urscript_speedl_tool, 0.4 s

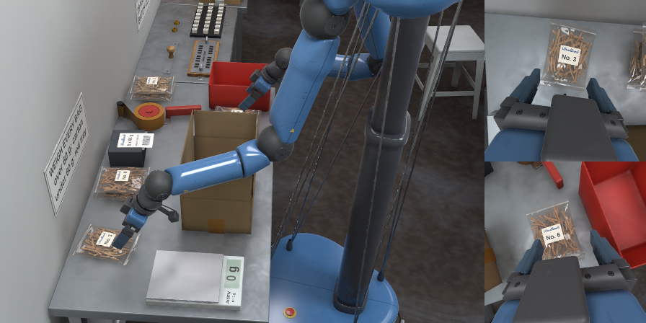R 43 1196 1771, -55 82 15, 26 -1 97, 94. L -300 1225 1151, -49 86 10, 20 0 98, 94. Base. Camera 2112, 1 64 77, 100 -2 0

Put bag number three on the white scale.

speedl(in_tool([0.000, 0.000, 0.000, 0.00, 0.00, 0.00]), a=5) # right
rq_move(0) # right
speedl(in_tool([0.050, -0.001, 0.166, 0.00, 0.00, 0.00]), a=5) # left
rq_move(0) # left
set_base([0.000, 0.000, 0.000])
